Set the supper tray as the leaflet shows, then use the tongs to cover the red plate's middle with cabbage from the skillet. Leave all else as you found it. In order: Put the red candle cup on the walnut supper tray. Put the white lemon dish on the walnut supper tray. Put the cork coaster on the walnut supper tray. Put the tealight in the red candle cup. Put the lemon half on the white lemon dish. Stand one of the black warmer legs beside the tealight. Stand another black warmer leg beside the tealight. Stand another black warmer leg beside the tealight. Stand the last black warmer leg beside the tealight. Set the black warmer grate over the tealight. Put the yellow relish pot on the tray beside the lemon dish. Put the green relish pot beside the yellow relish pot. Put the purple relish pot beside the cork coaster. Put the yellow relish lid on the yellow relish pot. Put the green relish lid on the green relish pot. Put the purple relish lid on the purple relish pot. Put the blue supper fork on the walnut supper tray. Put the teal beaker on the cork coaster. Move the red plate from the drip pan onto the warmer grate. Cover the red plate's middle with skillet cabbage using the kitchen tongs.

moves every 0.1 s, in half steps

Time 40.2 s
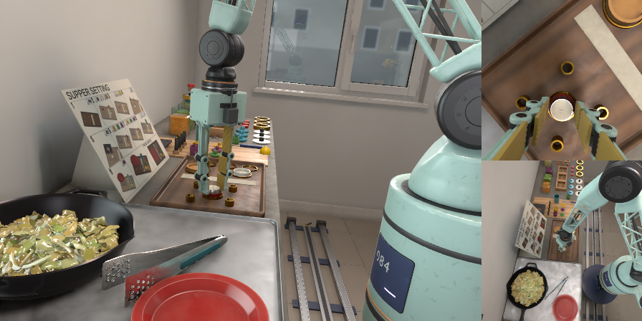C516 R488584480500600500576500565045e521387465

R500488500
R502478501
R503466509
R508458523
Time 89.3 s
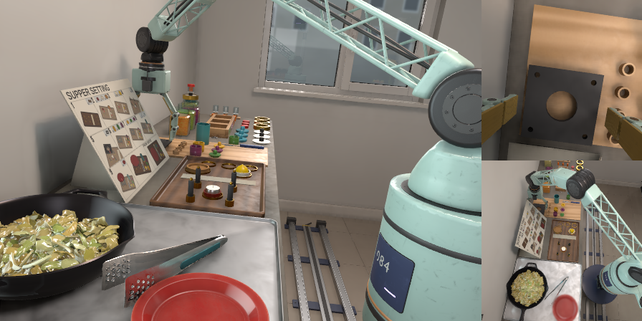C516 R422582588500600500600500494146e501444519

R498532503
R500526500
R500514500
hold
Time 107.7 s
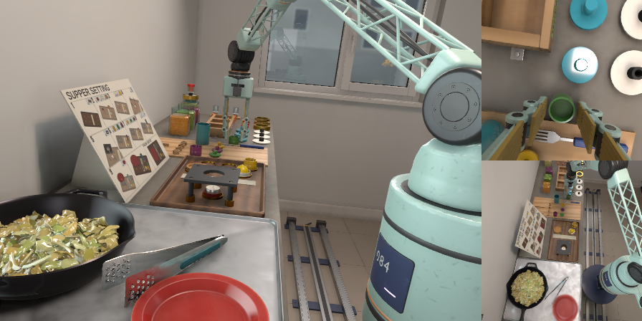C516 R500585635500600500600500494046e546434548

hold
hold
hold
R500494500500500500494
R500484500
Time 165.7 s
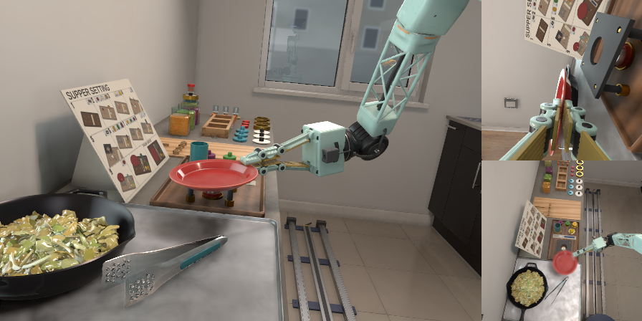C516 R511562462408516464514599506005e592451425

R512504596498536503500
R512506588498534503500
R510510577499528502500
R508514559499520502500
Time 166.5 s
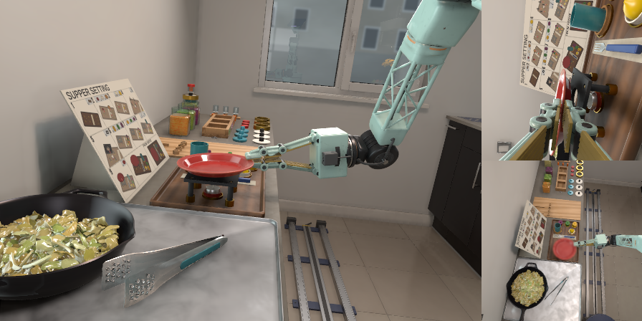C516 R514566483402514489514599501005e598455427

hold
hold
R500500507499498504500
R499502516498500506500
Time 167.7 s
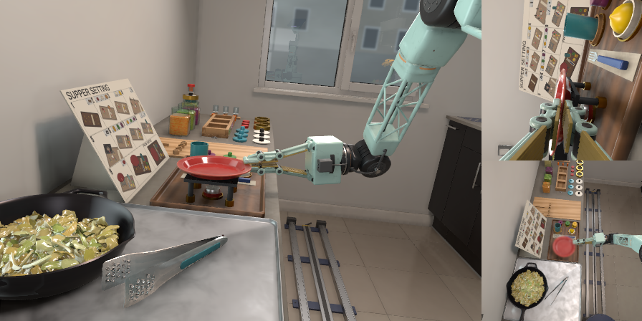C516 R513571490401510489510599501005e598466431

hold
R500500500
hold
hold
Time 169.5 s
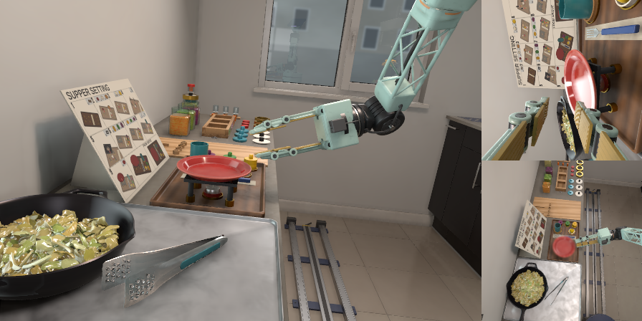C516 R517554479406528481532592476047e598439420

R465494410473494476500
R462496403471492475500
R461498398471492475500
R460502397471492475500
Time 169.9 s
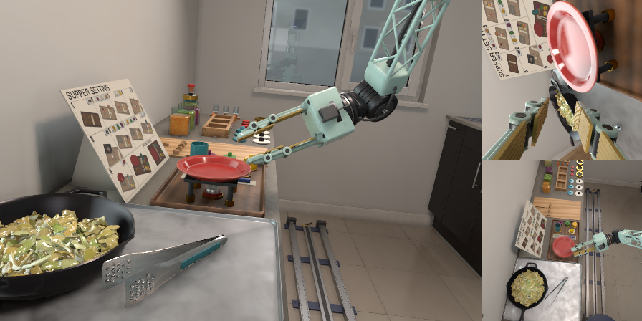C516 R509553459412538472547578459047e590426412

R460500397471490475500
R458500398471490475500
R458500396471492475500
R460500397471492475500
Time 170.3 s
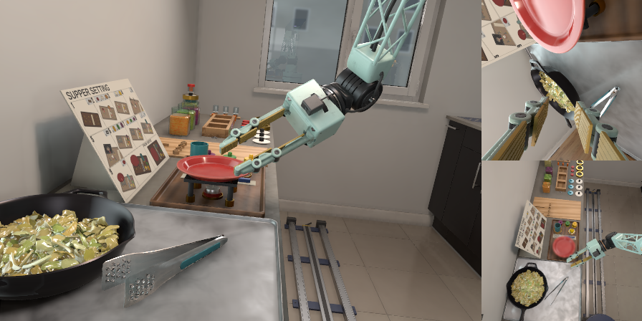C516 R501553437420546460561559447047e580417404

R462506401470492477500
R463514409470492477500
R468526420468492476500
R473540433468492476500
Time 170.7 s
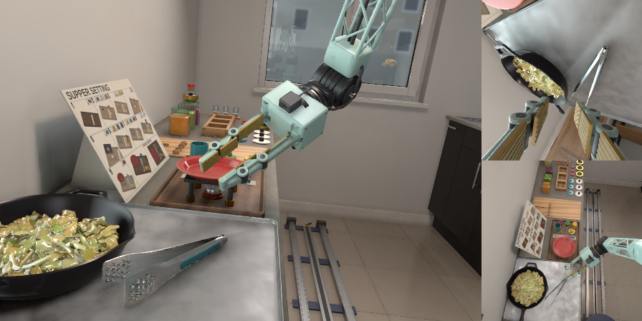C516 R494555418431550448571535439047e569414400

R479558446470492477500
R484568460472494478500
R491572474475494480500
R496568485478496482500
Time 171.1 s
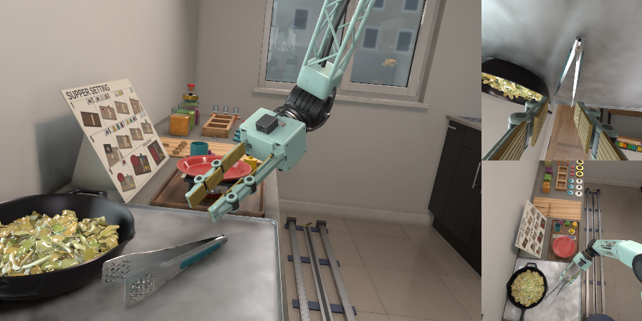C516 R490569409441548435578510438047e559427406

R497550493485498487500
R499532497493500493500
hold
R500504500500500500500
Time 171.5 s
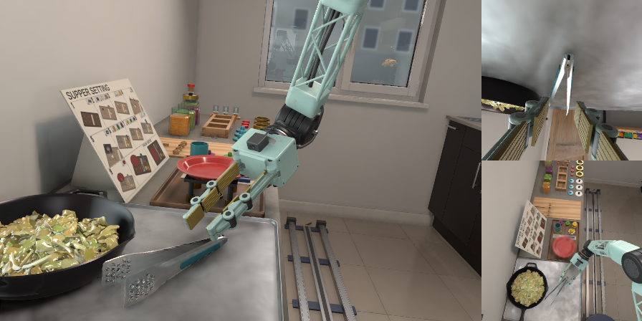C516 R490576408445546430578500438047e556435410

hold
hold
R498510499
R497524501
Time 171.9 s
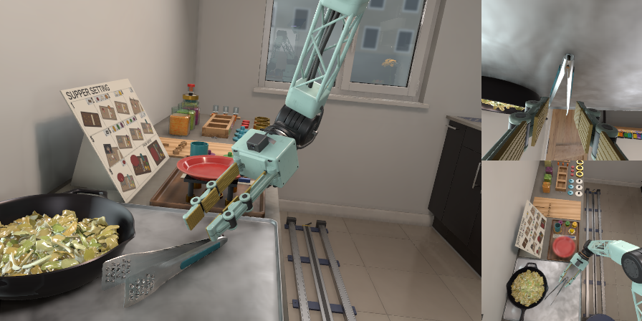C516 R490577408445546430579500438047e555436411

R496540499
R497548501500502500500
R498544499
R500532500
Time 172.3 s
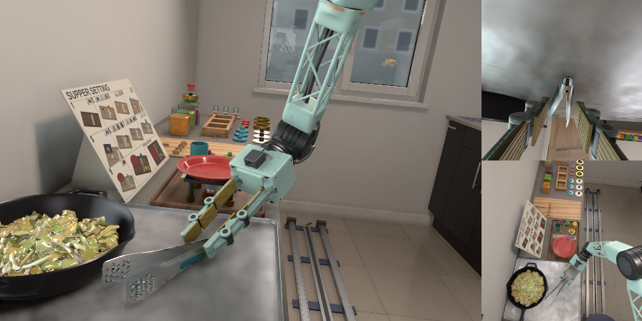C516 R489586408445546430578499438047e554443414

R500514500
hold
hold
hold
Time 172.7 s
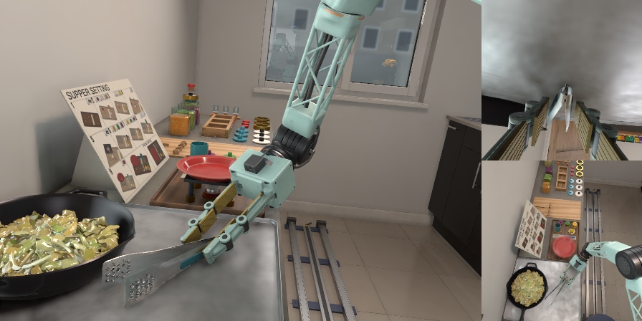C516 R489588408445546431578500438047e554444415

hold
R500500500501500498482
hold
R500500500500500500500
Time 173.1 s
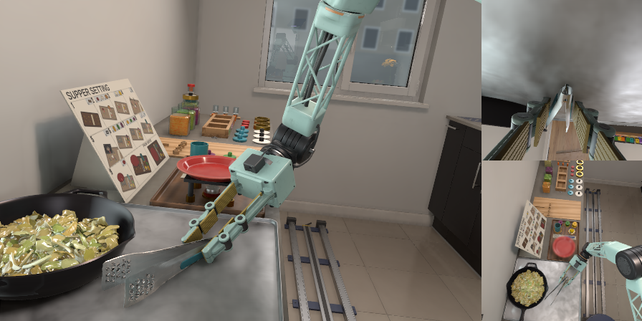C516 R489588408445547431578500437035e554444414

hold
R500498500
R498488499
R498476496
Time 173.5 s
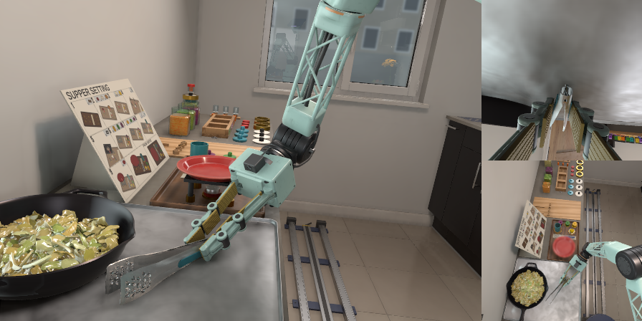C516 R489587408445546431578500437029e554443414

R496454495
R497438493
R498438492502498504500
R500454493506496509500
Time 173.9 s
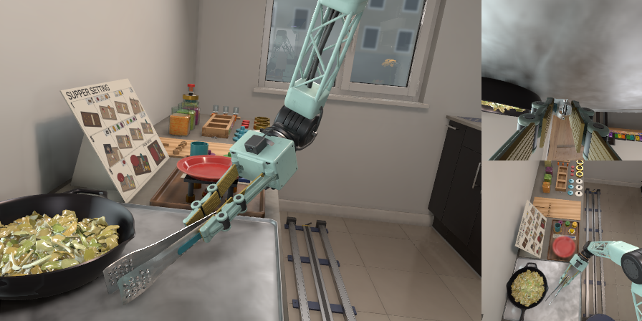C516 R489576406444547431578501437029e555434409

R502474494512492518500
R506486495517490524500
R509496494521488529500
R509498494523488530500
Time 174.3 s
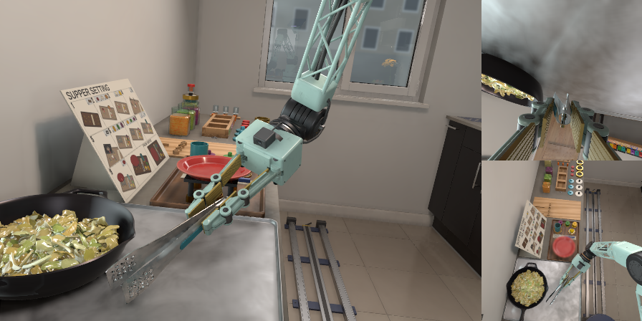C516 R490572405441546434580521444029e557429407

R508498496521488529500
R509498494522488528500
R509498494522488528500
R507496493522490528500
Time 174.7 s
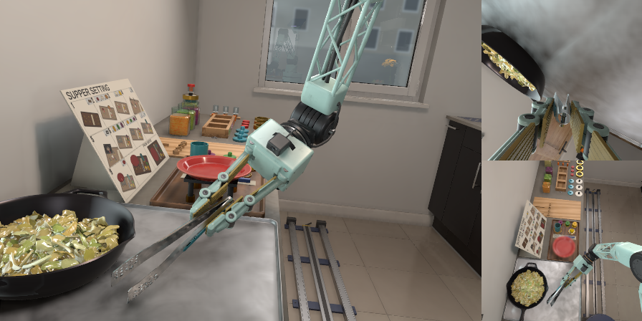C516 R491572404437544436577547457029e560429408

R506498495522490528500
R508496496524488529500
R509498494524488529500
R510496492521488529500
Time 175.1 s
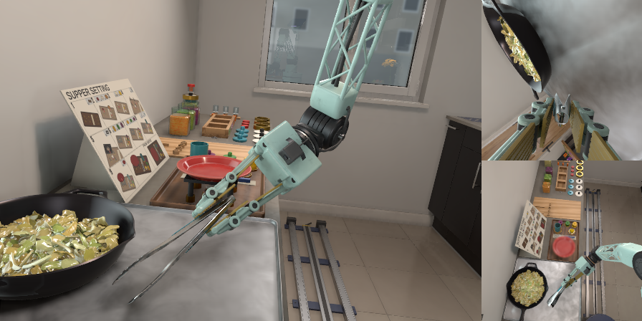C516 R493571402433541438567569473029e563428408

R510496492521488529500
R510496492522488528500
R510494492522488528500
R509492494522488528500
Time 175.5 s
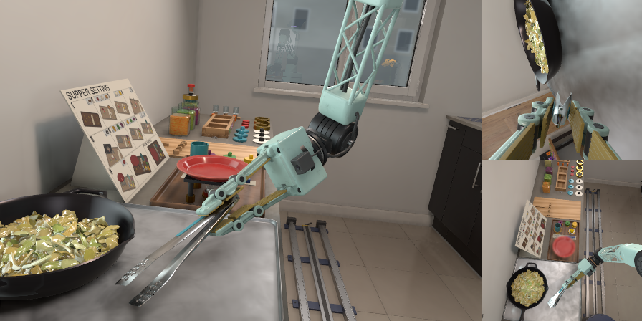C516 R495570401430537439552585491029e566429410

R508490496522490528500
R506484495522490528500
R505466493525488524500
R503450492527486521500
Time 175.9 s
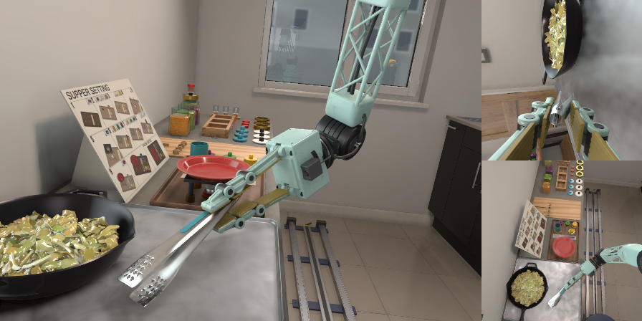C516 R496567400427533440534593511029e568428409

R501440491529486518500
R499438494527488517490
R501426496519494508500
R500416500512500496500
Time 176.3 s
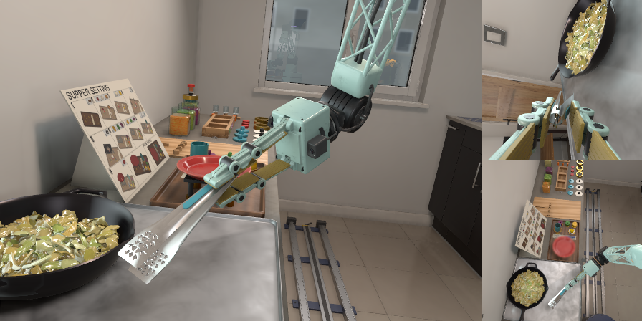C516 R497553398428538442523592531028e570414399

R495414504514506487500
R490422508517508483497
R482428512519508479500
R470434523521508476500
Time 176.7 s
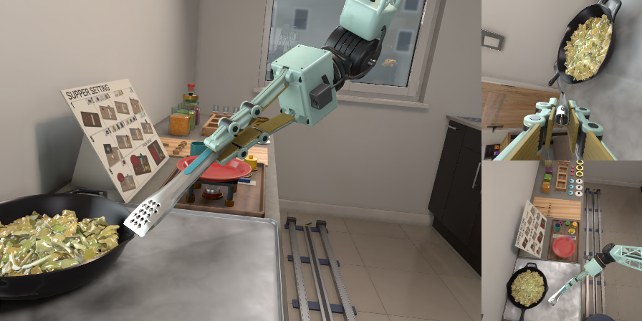C516 R495536400431553451536584541018e571392379

R455444530524510473500
R442456538524512473500
R429472546525512474500
R418486555527512475500
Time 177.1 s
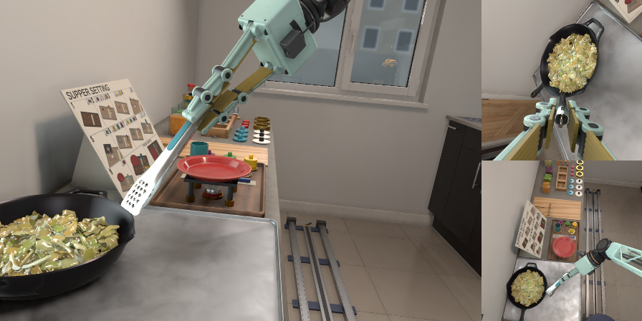C516 R483526408441574467555566551018e566380359

R418496555527512475500
R423504551527514475500
R429506546525512478500
R437510542521510483500
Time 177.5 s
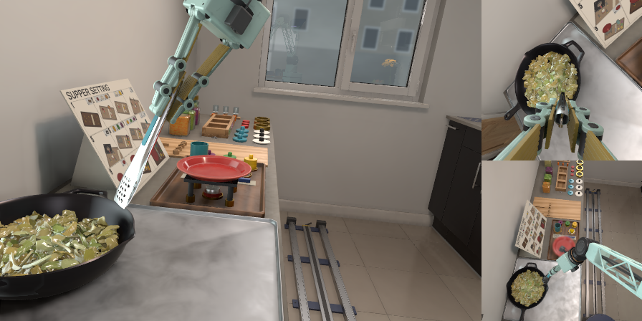C516 R467526418455588485569545556018e554379352

R453516533518508488500
R470520518512506494500
R486514510507504497500
hold
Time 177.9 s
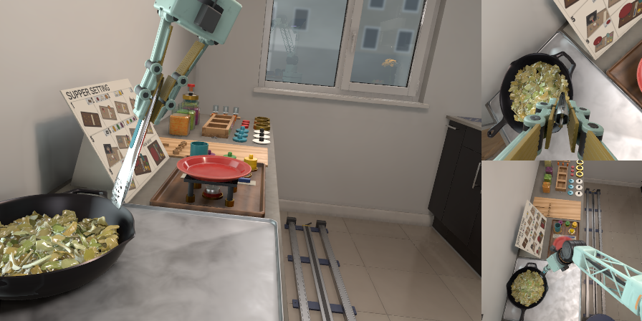C516 R459529423462592494575535557018e547381351

hold
hold
hold
hold
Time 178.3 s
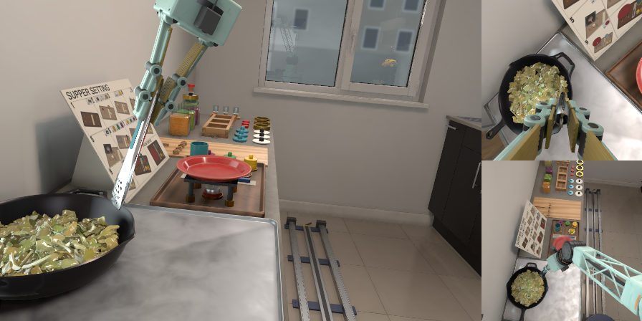C516 R459529423461592495575535557018e548381351

R503510502
R508522506
R516536511
R520542514498500499500
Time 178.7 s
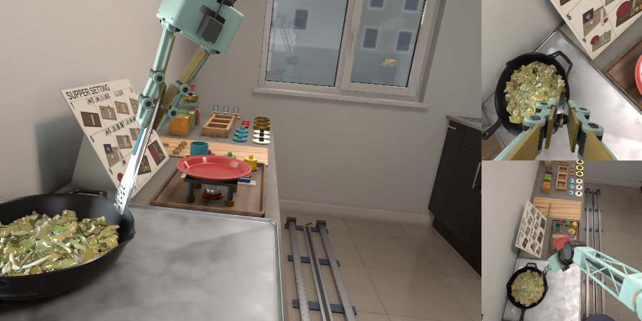C516 R461533424461592495575535557018e547382353

R512546508
R498548499
R488546489498500503500
R480546486494500508496
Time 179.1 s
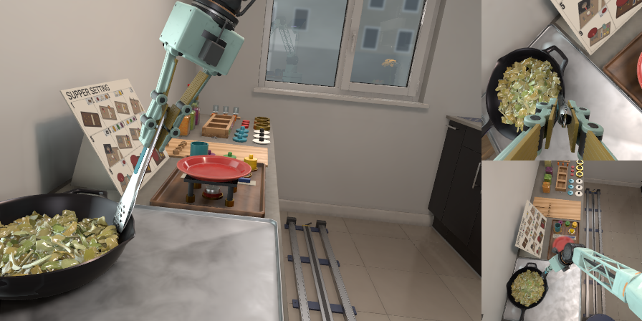C516 R461543424461592493574536556017e544387358

R472536481491500513500
R464522475490500515500
R458514469491500513500
R455510467493500510500
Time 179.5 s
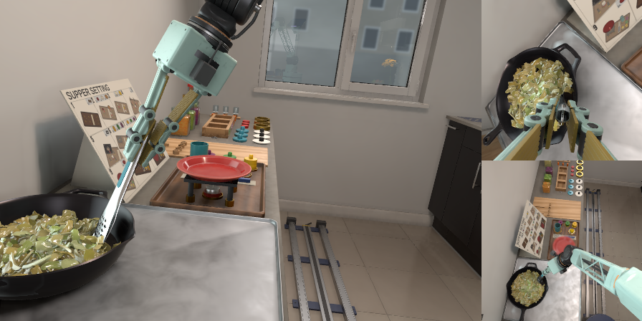C516 R454549420453587488571546554017e541391362

R455506467496500509500
R454504468494500508500
R456504469494500508500
R461504473493500510500
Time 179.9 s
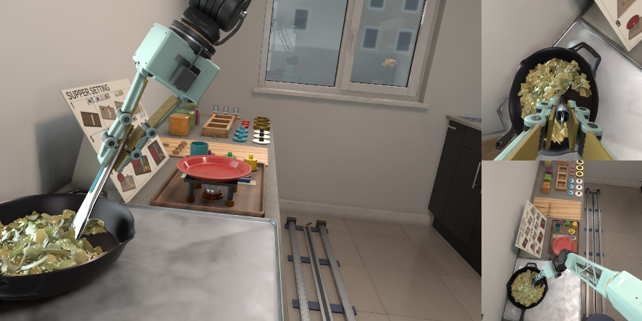C516 R445550413449585485569550552017e536392361

R484504489491500513500
R513502509490500515500
R538502529487500518500
R554504538486500520500
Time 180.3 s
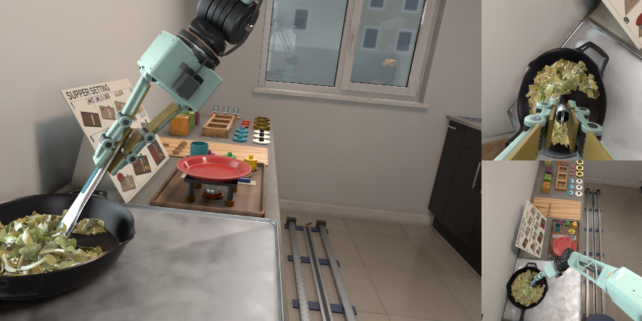C516 R446551413442579481564559549016e539395366

R559506541483498525500
R559508541478498528500
R556508541477500530500
R556508541477500533500
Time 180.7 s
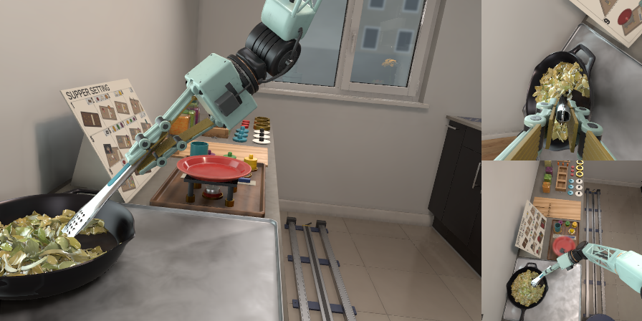C516 R458553422428563471551576539016e549404383

R558506540477500533500
R556508541477500533500
R556506539477500533500
R556508539477500533500
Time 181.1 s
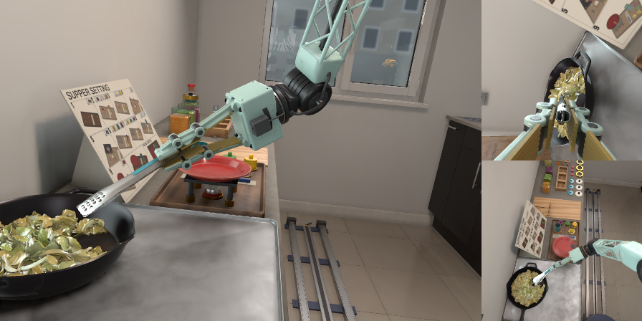C516 R470554431416540462532591526016e560420402

R554508538476500532500
R551508535477500530500
R538506526483500525500
R524504514490500515506
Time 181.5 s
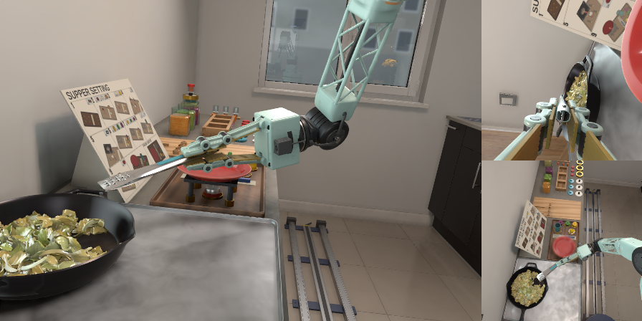C516 R480555438411516458512599512016e569439416

R509502504495500507500
hold
hold
R500500500500500500497
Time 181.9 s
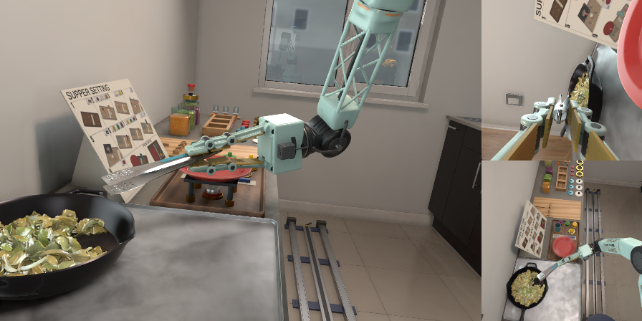C516 R481555439410513458510599510023e570441418

hold
hold
hold
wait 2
R492488490505502493508
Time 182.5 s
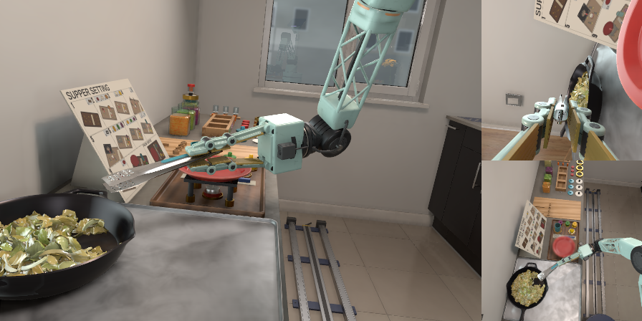C516 R482555439410513458510599510021e570441418

R484476481510504485500
R474464470516506477500
R469464467519508472500
R464468461521506473500
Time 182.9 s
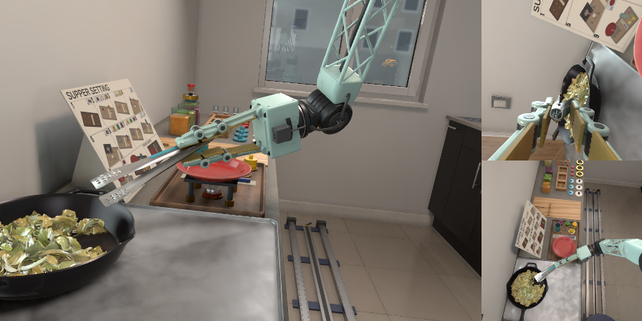C516 R477549434411529464524595519030e567423406

R461482461520504475500
R455508464517502475500
R449526465513500477500
R458540473509498484500
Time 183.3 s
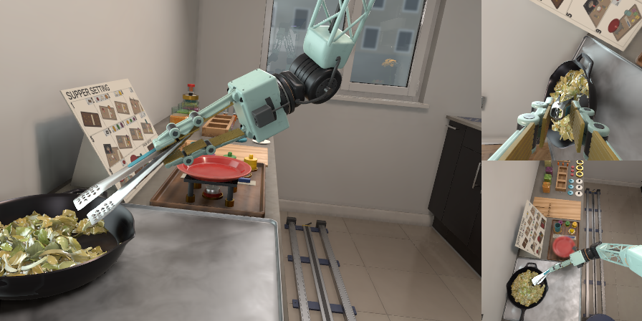C516 R467550426417548472540586530030e559408392

R474548485
R490548493501500498500
R495548497499500502500
R492540494494500508500
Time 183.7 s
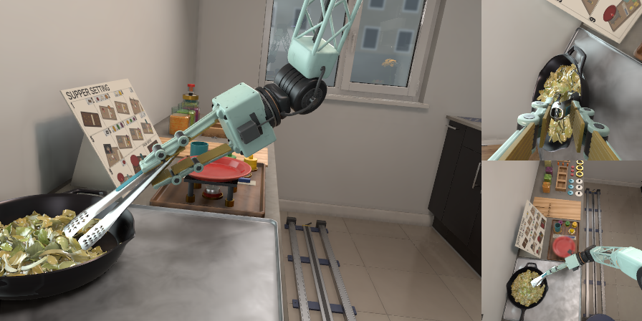C516 R463560423419551472543585532030e553413394

R487532494490500515497
R480528486489500516509
R475524483491502516500
R469520478493502514500
